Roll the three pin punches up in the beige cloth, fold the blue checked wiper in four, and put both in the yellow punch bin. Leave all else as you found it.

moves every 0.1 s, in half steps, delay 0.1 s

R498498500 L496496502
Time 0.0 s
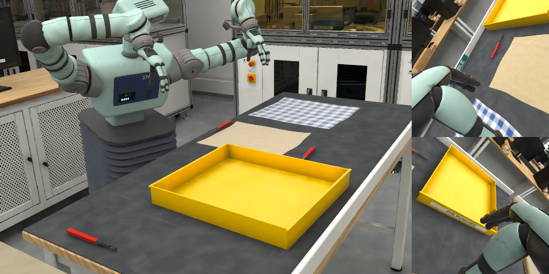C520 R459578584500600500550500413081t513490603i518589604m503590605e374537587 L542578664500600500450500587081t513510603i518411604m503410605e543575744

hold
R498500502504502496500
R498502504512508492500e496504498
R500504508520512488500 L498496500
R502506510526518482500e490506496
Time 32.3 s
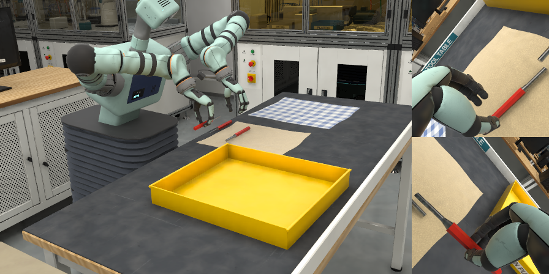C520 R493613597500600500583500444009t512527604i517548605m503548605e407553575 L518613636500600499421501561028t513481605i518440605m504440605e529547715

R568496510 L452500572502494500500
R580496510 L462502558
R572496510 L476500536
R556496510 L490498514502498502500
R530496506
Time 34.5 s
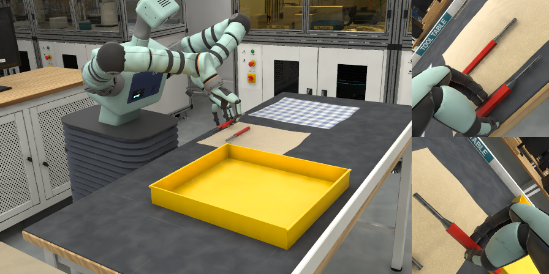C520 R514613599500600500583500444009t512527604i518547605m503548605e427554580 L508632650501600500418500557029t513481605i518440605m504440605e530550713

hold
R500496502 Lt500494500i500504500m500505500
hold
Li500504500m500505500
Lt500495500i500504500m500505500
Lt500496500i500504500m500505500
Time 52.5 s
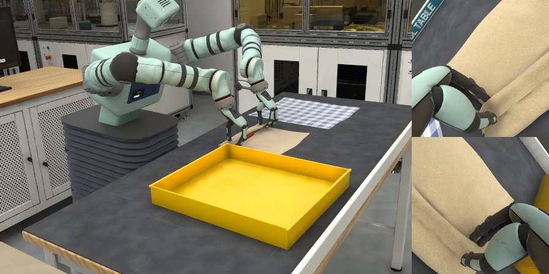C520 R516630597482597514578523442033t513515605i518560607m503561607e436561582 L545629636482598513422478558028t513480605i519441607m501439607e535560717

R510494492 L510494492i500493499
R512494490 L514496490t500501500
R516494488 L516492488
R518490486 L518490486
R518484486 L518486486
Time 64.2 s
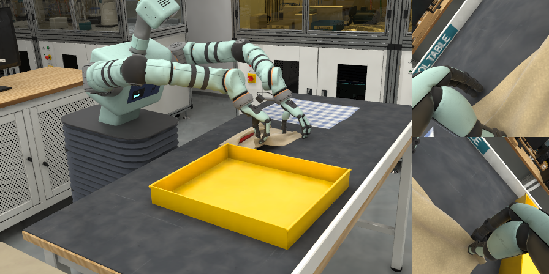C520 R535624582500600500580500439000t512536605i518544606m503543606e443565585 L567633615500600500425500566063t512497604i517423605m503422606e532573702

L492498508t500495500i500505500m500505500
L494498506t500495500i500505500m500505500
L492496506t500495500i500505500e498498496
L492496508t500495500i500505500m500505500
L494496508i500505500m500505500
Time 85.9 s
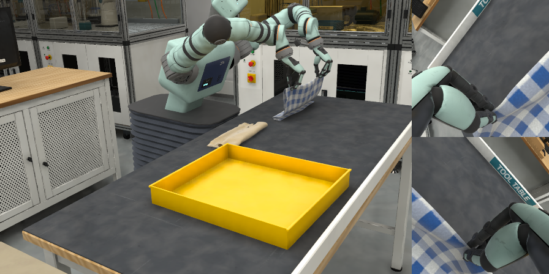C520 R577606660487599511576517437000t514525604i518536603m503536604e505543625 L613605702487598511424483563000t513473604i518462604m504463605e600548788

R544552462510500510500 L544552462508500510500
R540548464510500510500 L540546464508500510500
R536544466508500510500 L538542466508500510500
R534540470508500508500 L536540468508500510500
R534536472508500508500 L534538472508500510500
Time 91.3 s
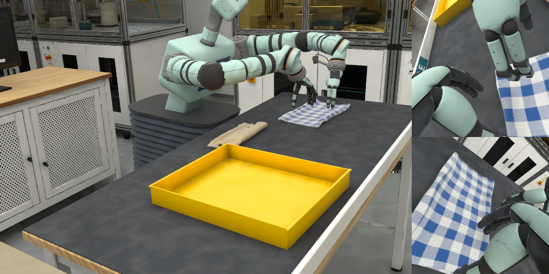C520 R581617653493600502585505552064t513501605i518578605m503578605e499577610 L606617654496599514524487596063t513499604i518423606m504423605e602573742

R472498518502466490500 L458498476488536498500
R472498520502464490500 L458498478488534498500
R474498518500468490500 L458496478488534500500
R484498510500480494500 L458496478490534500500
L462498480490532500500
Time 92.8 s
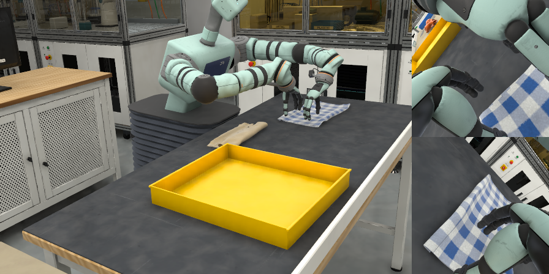C520 R573627659502600503568496573064t513501605i518578605m503578605e493587607 L590627644500600500568500573063t513499604i518423606m504423605e598584732

R498528504 L496526504
R498510504 L498512504
R498502502
hold
Rt501501500
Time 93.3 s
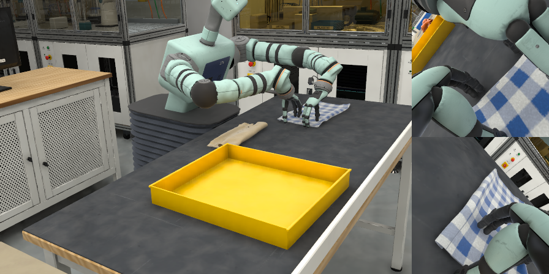C520 R573632660502600502568497573064t512501605i518578605m503578605e493591607 L589633645500600500569500573063t513499604i518423606m503423605e598589732

Rt501502500i500497500m500497500 Lt500495501i500502500m500503500
R500500502t501504500i500494500m500495500 L500500504t500493500i500504500m500505500
Rt501505500m500495500 L502500504t500494500i500504500
R502500504i500494500m500495500 L502500504i500504500m500505500
Rt501506500i500495500m500495500 L502500504t500494500i500504500m500505500
R502500506i500495500m500495500 Lt500494500i500505500m500505500
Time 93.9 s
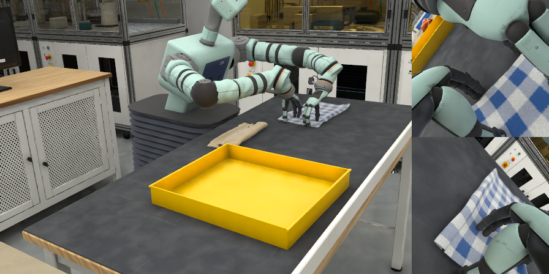C520 R573633660502600502568497573059t512501604i518571605m503573605e493591608 L590633645500600500569500573057t513496604i518428605m503427605e598589732

Rt500507500i500495500m500495500 L502500506t500494500i500504500m500505500
R502500504t500507500i500495500m500495500 Lt500494500i500505500m500505500
R502500504i500495500m500495500 L500500504t500494500i500505500m500505500
R502500504t500507500i500495500m500495500 L502500504t500494501i500505500m500505500
R502500504t500507500i500495500m500495500 L502500504i500505500m500505500
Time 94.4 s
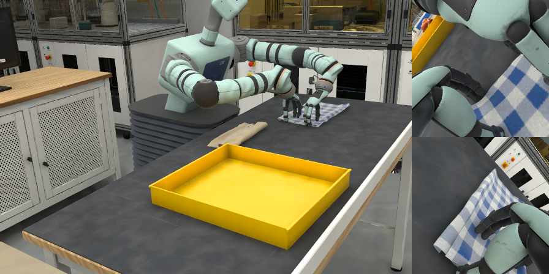C520 R574632661502600502569497573049t512504604i518566605m503567605e494591608 L590633646500600500569500573047t512493604i518433606m503433605e598589733

Rt500507500i500495500m500495500 L502500504t500494500i500505500m500505500
R502500504t501507500i500495500m500495500 L500502504i500506500m500505500
Rt501507500i500495500m500495500 L500502504i500506500m500505500
Ri500495500m500495500 L502502506t500495500i500506500m500505500
R500500504t500506500i500494500m500495500 Lt500494500i500506500m500505500
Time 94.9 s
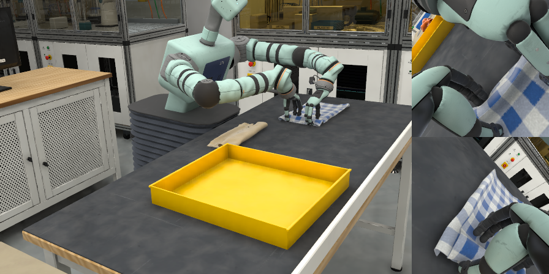C520 R575632661502600503569496573037t513511604i518561606m503560605e495591608 L591633646501600500569500573036t512489604i518441606m503441605e598589733

R502500504t500505501i500494500m500495500 L502502504t500494500i500506500m500505500
Rt500505501i500493500m500495500 L502502504i500508499m500505500
R500500502t500505500i500493499m500494500 L502502506t500494500i500509499m500505500
R502502504t500506500i500492500m500494500 L502502506t500494500i500509499m500505500
Rt500507499i500493499m500494499 L502502504t501494500i500506500m500505500
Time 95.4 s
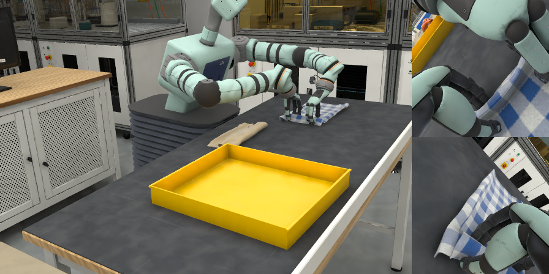C520 R575632662503600503569496573026t513515605i518554606m503553606e495591608 L591632647500600500569500573023t512485604i518449606m503448605e599589734

Ri500493500m500494500 L502502504t501494500i500506500m500506500
Rt500507499i500492499m501494499 Lt500493500i500506500m500506500
Rt500505500i500498499m501494500 Lt500493500i500507499m500506500
Rt500504500m500494499 Lt500492500i500508498m500506500
Rt500505500m500494499 Lt500496500m500507499
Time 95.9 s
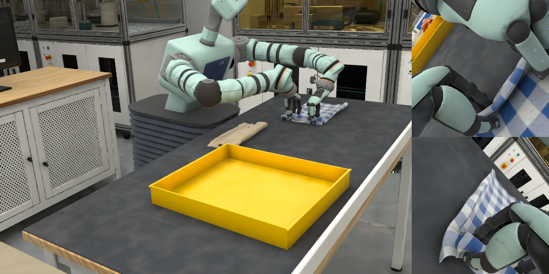C520 R576632662503600503569496573012t513523604i518547606m504547606e496592609 L592632647500600500569500573012t513480605i518456606m503455606e599589734

R498502500t500506500m500499499 Lt500491498i499505498m500504498
Rt500506500 Lt501481495i498510496m501508496
Rt500507500 Lt502473490i497515492m501511494
Rt501506498i500498499m500497499 Lt503471489i498516491m501511494
Rt502516495i500492497m500494498 Li498515492
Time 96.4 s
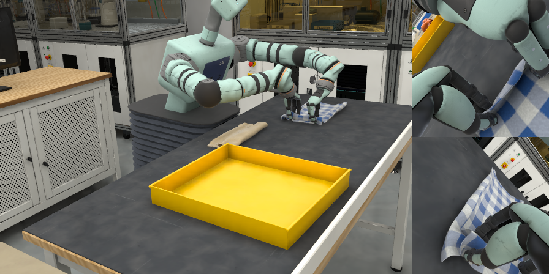C520 R575632662503600502569497573008t512526605i518548605m503546605e496591609 L591632647500600500569500573002t513476605i518462604m502460605e599589734

Rt503524490i499486494m501491496
Rt503524490i499487495m501491496 Lm500507496
hold
R498498500 L498502502i497516491
R500494500i499488494m500491496 L498496502
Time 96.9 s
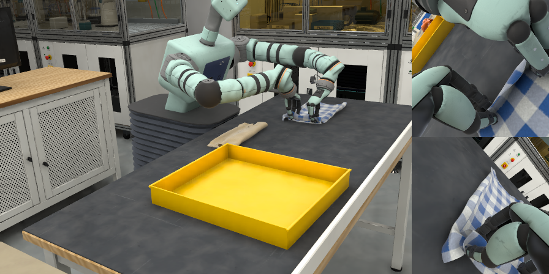C520 R576632662503600503568496573001t513531604i517544604m504544605e496591609 L592632647500600500569500573001t513475605i518462604m506461604e599589734

R502486504t503523490e506488502 L502486504t502473490
R506472510i500487494 L508474510i497515492m498507497
R510464516 L512464516500500500500
R512462520 L512462520t502473489
R512468516i495489495m501490495 L510468518m498507496
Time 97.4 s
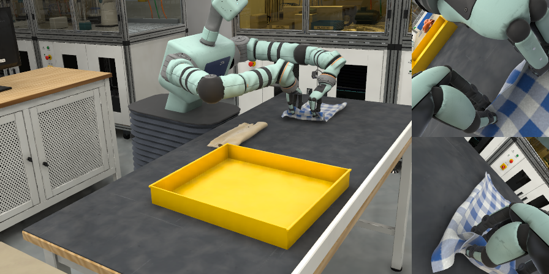C520 R578627664502600503568497573000t512532604i522541603m503543605e498588609 L594627649500600500569500573000t513474605i518462604m506462605e600586736

R506482510i494492496 L506482510
L502494504
Ri496490495m498490495 Lm499508496
Rt504522490i499488494
hold
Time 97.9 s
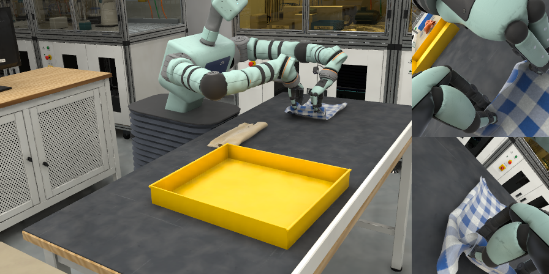C520 R579624666502600503568496573000t510532604i516542604m505543605e500585610 L595624651500600500569500573000t513474605i518462604m505462605e601584738

hold
Ri496490495
hold
hold
Rt505522490
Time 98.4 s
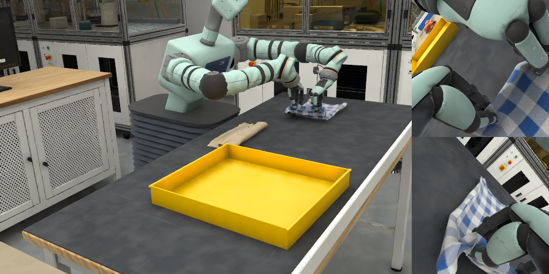C520 R579624666503600503568496573000t511532604i520541604m504544606e500586610 L595624651500600500569500573000t513474605i518462604m505462605e601584738

R504490510 L504490510
R516474524 L518474526
R530458538 L532458540e514478526
R538448548 L540448550e514472532
R542450554 L546450558
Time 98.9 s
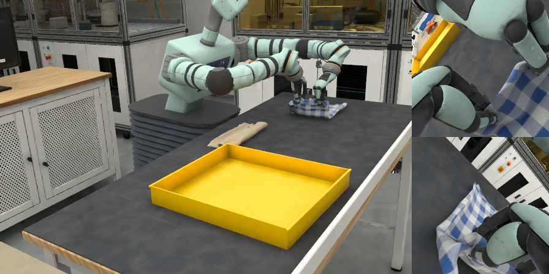C520 R584618671502600503568497573000t510533604i519541604m504544606e505583613 L600618657500600500568500573000t513474605i518462604m505462605e603581742

R546460560500498498500 L550460562500498500500
R548484560500496498500 L552484562500496500500
R550514556500494500500 L554514560502494500500
R548536550500492500500 L552536556502492500500
R542550544500490498500 L546548548500490500500
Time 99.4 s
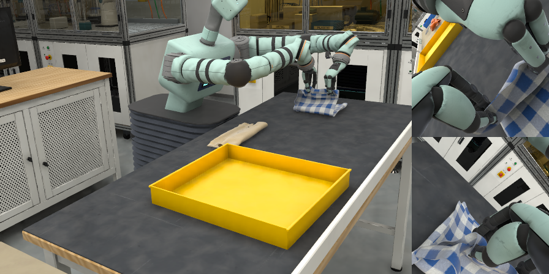C520 R597614686501600502565497576000t510533604i519541604m504544606e521579625 L614615673500600500566500575000t513474605i518462604m505462605e608579756

R536552540500492496500 L538552542500490500500
R530548538500494498500 L534548538500492500500e504522524
R526542534500494498500 L530540536
R522536530 L524534532502498498500
R516526522 L516522522
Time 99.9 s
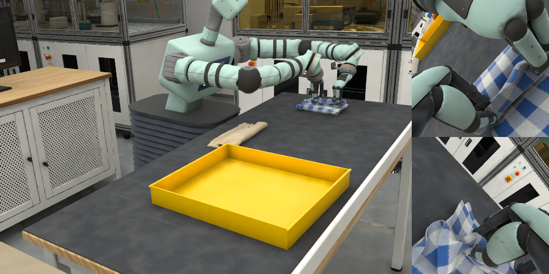C520 R607628697502600503560497580000t510533604i519541604m504544606e530588638 L624628684500600500560500580000t513474605i518462604m505462605e609585766

R506512512 L506510510
R498504502
L496500500500500500500t502472489
hold
hold
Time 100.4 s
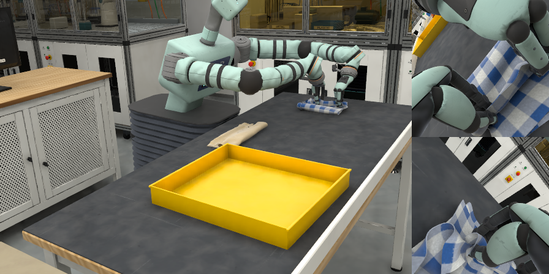C520 R608630699502600503560496580000t511533604i519541604m504544606e532590641 L626630686500600500560500580000t513475605i518462604m505463605e610587768

R498496500t504519492i497492496m500492496 L498498500t502475490i498512493m499505496
Rt503503498i498506501m499506500 L498496500t500490497i500496501m499491501
R498494500t502482501i500523502m499520500 Lt500511500i501475503m499472503
R498494502t503473501i500530501m499524500 L498496502t500520500i500471502m499468501
R498494502t502473501i500526500m500520499 L498494502t500523500i499470499m501475499
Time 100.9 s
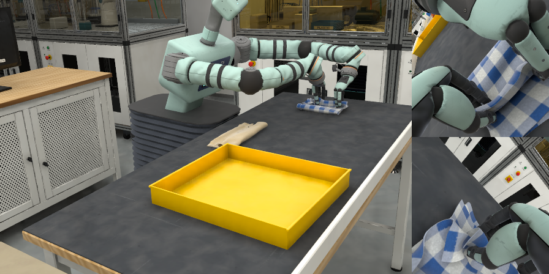C520 R609630699502600503560497580016t512526604i518554606m504555606e532590641 L626630686500600500560500580016t513476605i518449607m503446607e610587768

R498494504t501485500i499513499m500514499 L498494504t500514500i499484498m501487498
R500494504t500494500i500504500 L500494504
R502494504m500503500 L502494506t500501500
R502492506m500501500 L502490506
R502488506 L500486506
